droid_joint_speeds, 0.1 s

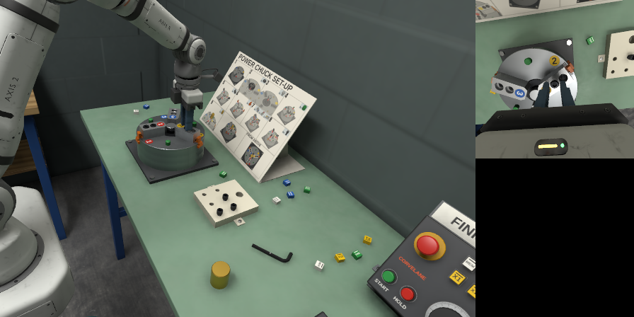R joints -17 27 98 0 55 25, 575 157 998, 0 0 -100, -14 -99 0, 21. Torso joints 493. Base. Camera 146 -556 1474, 55 60 -58, 79 -61 12

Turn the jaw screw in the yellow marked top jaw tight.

[0.00, -0.02, 0.04, 0.01, -0.06, -2.03, 0.81, 0.000, 0.000, 0.000, 0.00]
